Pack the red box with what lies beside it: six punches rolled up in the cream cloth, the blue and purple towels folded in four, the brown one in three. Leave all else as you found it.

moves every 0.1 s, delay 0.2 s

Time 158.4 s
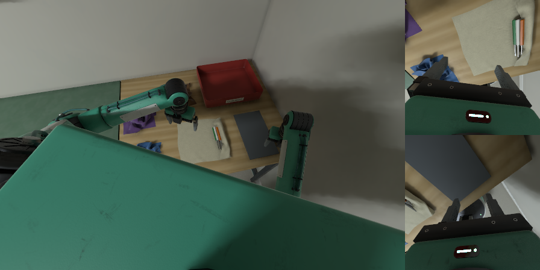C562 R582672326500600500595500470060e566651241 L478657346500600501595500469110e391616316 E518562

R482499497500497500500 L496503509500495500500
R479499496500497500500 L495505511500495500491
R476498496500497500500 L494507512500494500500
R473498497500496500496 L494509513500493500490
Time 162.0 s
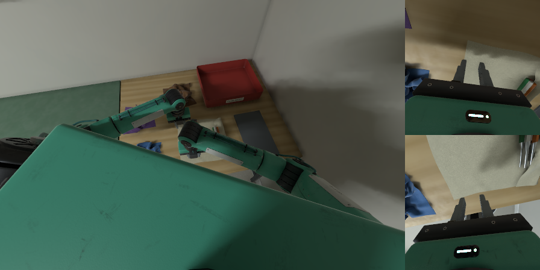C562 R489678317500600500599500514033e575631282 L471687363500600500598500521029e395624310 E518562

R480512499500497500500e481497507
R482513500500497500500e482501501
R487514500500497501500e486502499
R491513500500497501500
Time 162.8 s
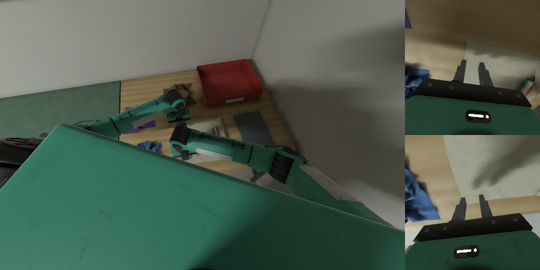C562 R480687317500600500598500521030e568625289 L471687363500600500598500521029e395624309 E518562

R500503498 L500503499
R499508498 L500507500
R497511497 L500510500
R496511497 L500511501
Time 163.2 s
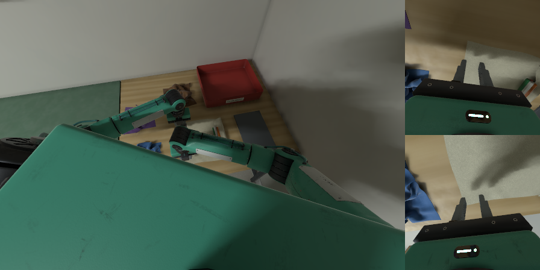C562 R479688317500600500598500521030e568625289 L471688363500600500598500521029e395625309 E518562

R497510497 L500511501
R498509497 L500509501
R499505498
hold
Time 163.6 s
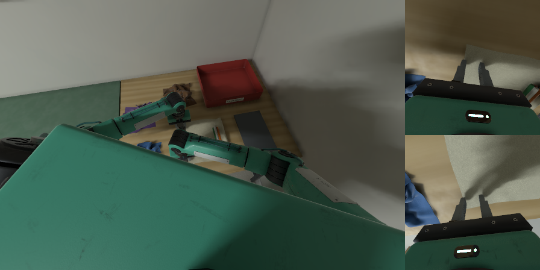C562 R478693316500600500598500521030e566627287 L471693364500600500598500521029e396626309 E518562

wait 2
R501500499 L500501499
R501502499
R501503499
R500502499
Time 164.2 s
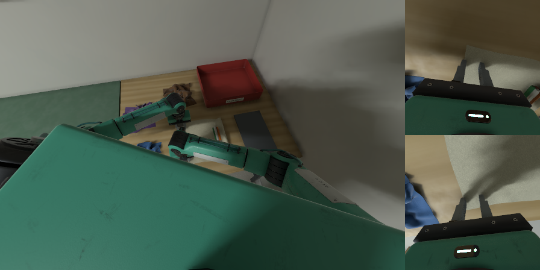C562 R477694316500600500598500521030e565627287 L471694364500600500598500521029e397626309 E518562

R500503499500500500497 L501502499
hold
R501502499
hold
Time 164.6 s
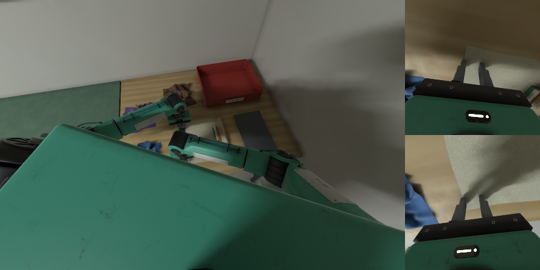C562 R477695316500600500598500521027e565628287 L471694364500600500598500521029e396626309 E518562

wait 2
R501501499
R501502499500500499496 L500501498500500500494
R502502499 L501501499
R503502499500500500494 L502501499500500500494
R504502500 L503502499
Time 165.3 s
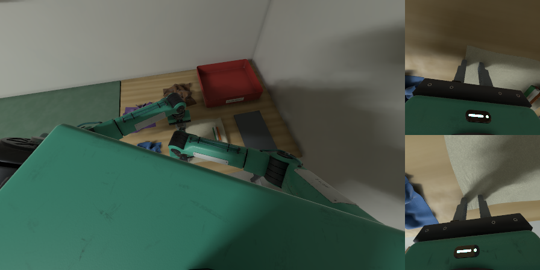C562 R477695316500600500598500521023e564628287 L471694364500600500598500521023e396626309 E518562

R505501500500500500494 L504502499500500500494
R505502500 L504501499
R504502500500500499496 L504502499500500500496
R505502500 L503502500
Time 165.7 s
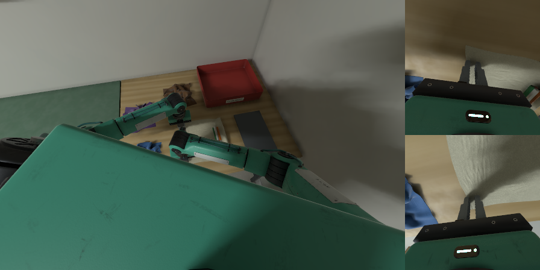C562 R478695316500600500598500521012e566628287 L472694364500600500598500521012e397626309 E518562

R505502500501500500495 L503502499500500500495
R505502500 L504502499
R504502499 L504502499
R503502499
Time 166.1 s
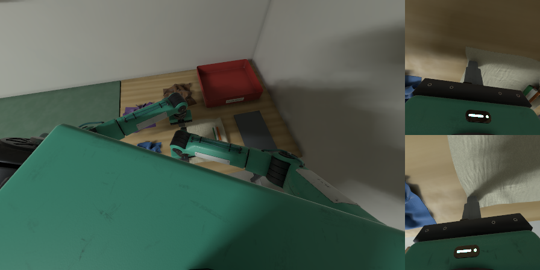C562 R479695317500600500598500521000e566628287 L473694365500600500598500521000e398627310 E518562

hold
hold
hold
hold
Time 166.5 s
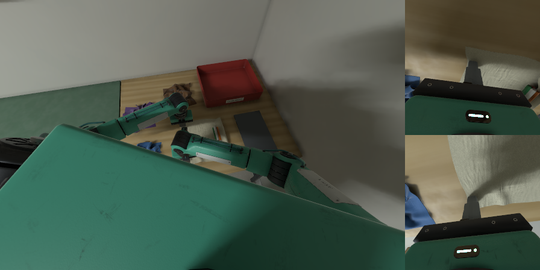C562 R479695317500600500598500521000e567628287 L474694365500600500598500521000e399627310 E518562

hold
R502499499 L500498499
R502496499500500499508 L500495499500500500508
R501494499 L501493499
R501492499500500500515 L501492498500500500521
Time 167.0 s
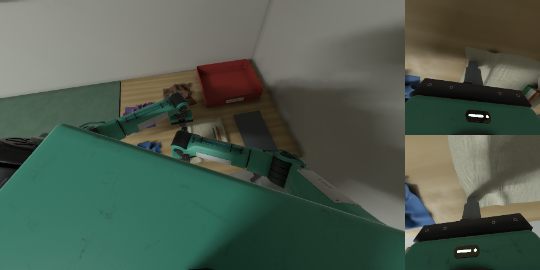C562 R480695317500600500598500521000e567628286 L474694365500600500598500521000e399627310 E518562

R502491499 L502491499
R503491499500500500519 L504490500500500500539
R504492500 L507492501
R507494501500500500508 L509495501500499501518
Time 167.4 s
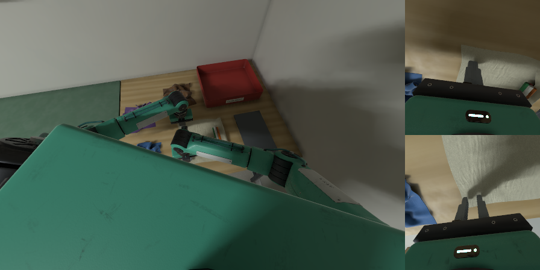C562 R480692317500600500598500521020e568627287 L474691364500600500598500521008e398626310 E518562

R508500501 L509500501
R507505500 L509504500500500500500
R504508499 L506507499
R502508499 L503508499
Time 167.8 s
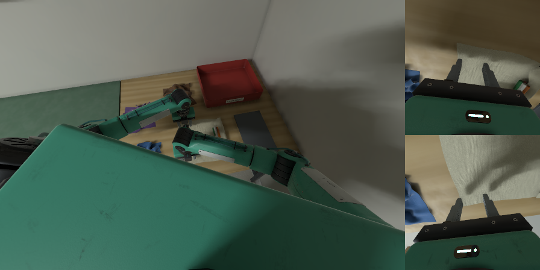C562 R482690317500600500598500521048e570626287 L477689365500600500598500522048e401627311 E518562

R501507499 L501508499
R501505499 L501506499
hold
L501500499
